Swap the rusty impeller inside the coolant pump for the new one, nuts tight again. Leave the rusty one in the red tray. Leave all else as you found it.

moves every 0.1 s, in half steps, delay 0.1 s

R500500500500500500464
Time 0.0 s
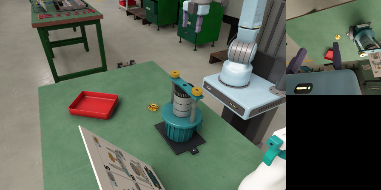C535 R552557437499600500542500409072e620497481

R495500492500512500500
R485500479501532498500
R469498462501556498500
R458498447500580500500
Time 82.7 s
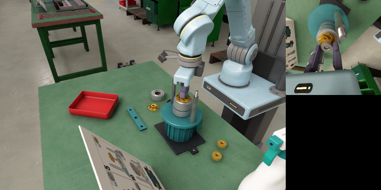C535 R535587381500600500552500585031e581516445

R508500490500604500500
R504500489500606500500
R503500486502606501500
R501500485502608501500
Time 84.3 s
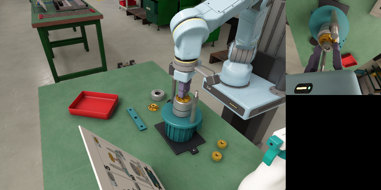C535 R530587375500600500433500425031e594523425

R495502513503614499500
R497500514500614500500
R498500516500614500500
R501500513500614500500
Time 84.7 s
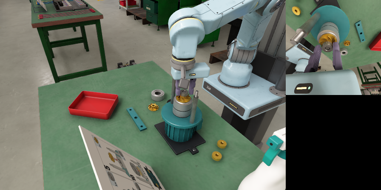C535 R529587378500600500400500501031e597525420

R503500514500614500500e531516469
R508500512502614501500
R512500509502614501500
R512500509500606500500
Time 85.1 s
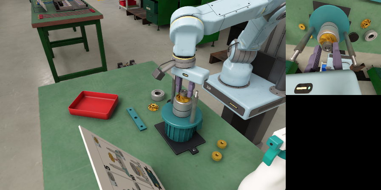C535 R530587381500600500436500576031e604528414

R510500506500588500500
R506500500500560500469
R504502495500528500500
R501500496
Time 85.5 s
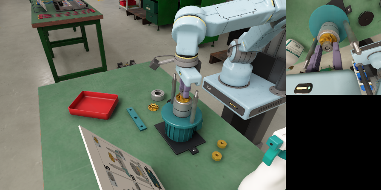C535 R532587381500600499487501599024e609532409

hold
hold
hold
hold
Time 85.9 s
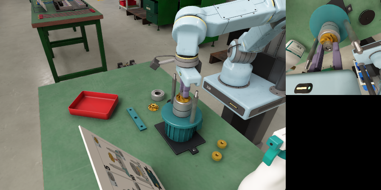C535 R532587381500600499488501599023e609533408

R496500499502468501500
R494500498500436500500
R491500495500410500500
R492500493500394500500
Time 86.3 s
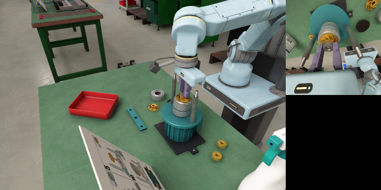C535 R532587381500600500457500590023e607531410

R493500491498386499500
R494500489498386499500
R496500488498386499500
R499500487498386499500
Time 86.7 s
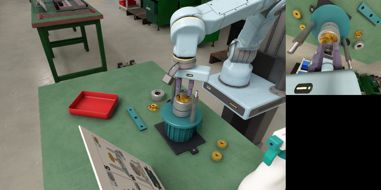C535 R530587379500600500404500528023e601526417

R502500488498386499500
R504500489498388499500
R506500490499386497500
R508500490499386497500
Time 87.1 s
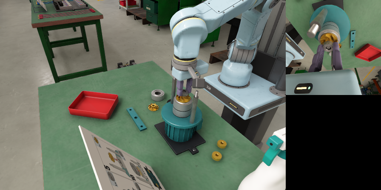C535 R530587377500600500416500446023e596523423

R510500491498386499500
R511500494500386500500
R512500496500386500500
R513500499498386499500e493492519
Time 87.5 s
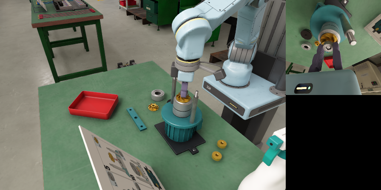C535 R532587375500600500486500401023e592521428

R513500501498386499500e492490521
R512500502498386499500e489490524
R511500504498388499500
R509500505498390499500
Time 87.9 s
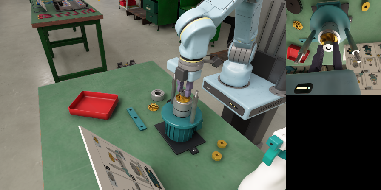C535 R534587376500600500565500424023e590519433

R508500507498390499500
R505500508499392497500
R503500510499392497500
R501500509499392497500
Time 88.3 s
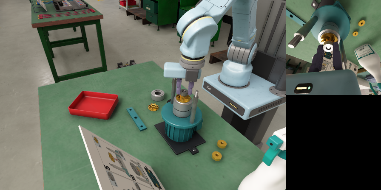C535 R535587378500600500600500495023e587517438

R499500508499394497500
R497500507498394499500
R495500507499396497500
R494500504499396497500
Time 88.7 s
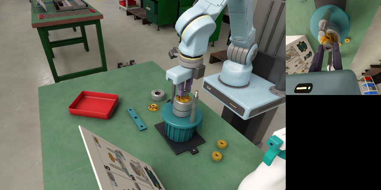C535 R535587380499600500573500568023e583516443

R494500504498396499500
R493500502498396499500
R494500500499400497500
R494500498499410497500
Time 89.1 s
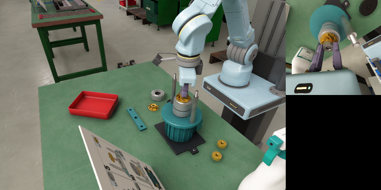C535 R533587381499600500504500600023e578517446

R495500496499428497510
R498500499499458497508
R500500500500494500500
R504500501500534500500
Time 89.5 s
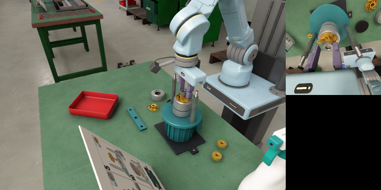C535 R531587381500600500462500592031e575519448

R507502503500564500500
R512502502501588498500
R513500501500600500500
R511500498500602500500e530490484
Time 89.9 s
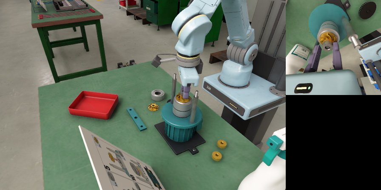C535 R533587381500600500513500599031e578517447

R512500496500602500500
R510500491502604501500
R508500490502604501500
R507500488500606500500
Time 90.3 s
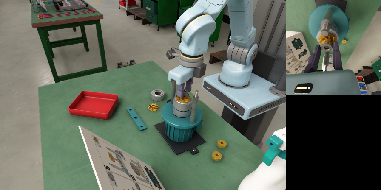C535 R536587380500600500578500562031e583516443

R504500489500608500500
R501500487502608501500
R499502487502606501500
R497500486500608500500
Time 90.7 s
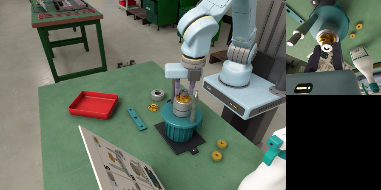C535 R536587377500600500599500487031e587516439

R494500487500612500500
R492502488503614499500
R488500491503614499500
R485500494500614500500
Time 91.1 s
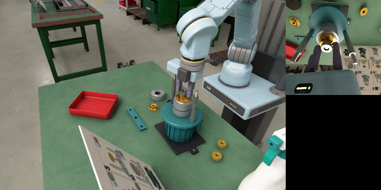C535 R535587375500600500556500417031e589518433

R486500497500614500500
R485500499502614501500
R486500503502614501500e515514472
R487502506500614500500
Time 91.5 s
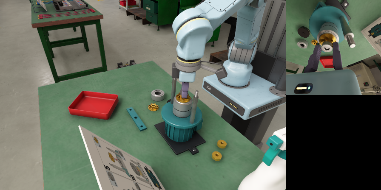C535 R532587374500600500475500403031e592521428

R488500508500614500500
R489500511500616500500
R493500512500616500500
R495500513500614500500
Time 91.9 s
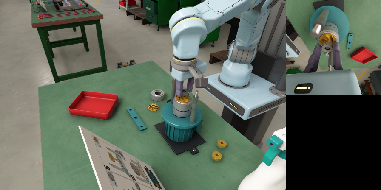C535 R529587376500600500410500456031e595523423

R498500516503614499500
R501502515503612499500
R506500513500612500500
R508500512500614500500e534516468
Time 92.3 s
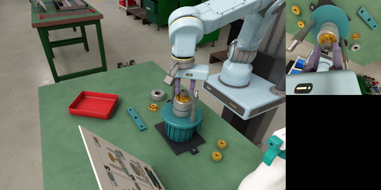C535 R529587379500600500408500539031e599526419

R509500510502614501500e535522464
R510500508502606501500e532524467
R510500506500592500500
R508500501500568500469
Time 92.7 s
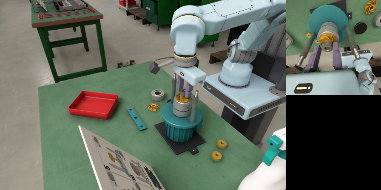C535 R531587381500600500465500594031e606530412

R506500496500532500500
R501500496500508500500
hold
hold
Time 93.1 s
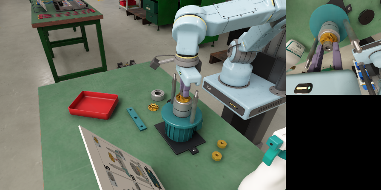C535 R532587381500600500487500599024e609532409

hold
hold
R496500499500470500500
R494500498500436500500
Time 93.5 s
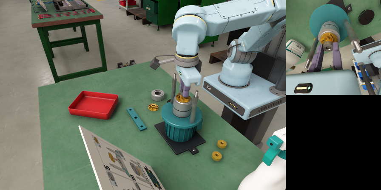C535 R532587381500600500484500599023e609532409

R491500495500410500500
R492500493500394500500
R493500491498386499500
R494500489498384499500
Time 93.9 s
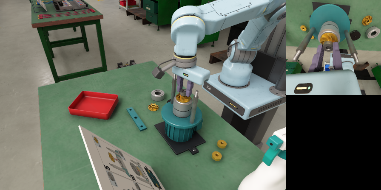C535 R531587380500600500424500565023e604528414

R496500488498388499500
R499500487498386499500
R501500485498386499500
R505500487498386499500
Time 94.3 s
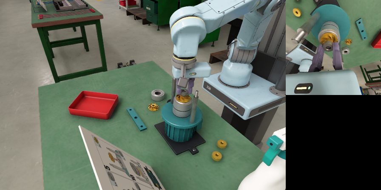C535 R530587378500600500401500485023e598524421

R507500488498388499500
R509500488499388497500
R510500491499386497500
R511500494498386499500
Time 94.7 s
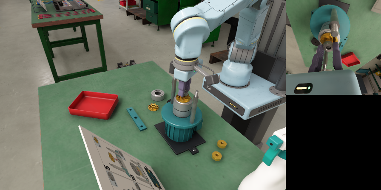C535 R531587376500600500446500416023e594522426

R512500496498386499500
R514500497500386500500
R513500501500386500500
R512500502498386499500e493490519
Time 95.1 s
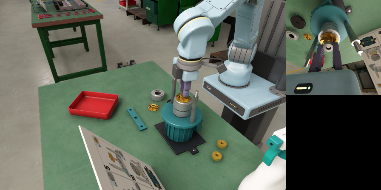C535 R533587375500600500528500404023e590519431

R511500504498388499500
R510498506498390499500
R508498507498392499500
R505498508498392499500
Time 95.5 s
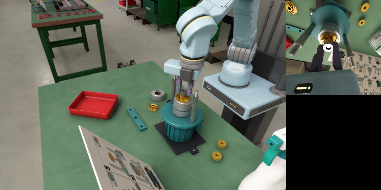C535 R535587377500600500590500456023e588517436

R503498508498392499500
R503498510498390499500
R499498508499392497500
R497498507501394498500
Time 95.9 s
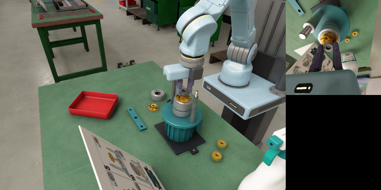C535 R535587379500600500593500535023e585516441

R495500507500396500500
R494500504498398499500
R494500504499398497500
R493500502499396497500
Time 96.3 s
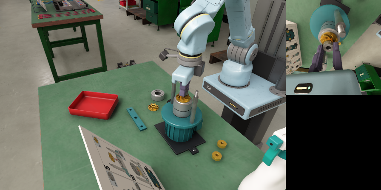C535 R534586381500600500542500591023e581516445

R492500499498398499500
R493500497498410499500
R494500498499426497500
R499498497501460498500
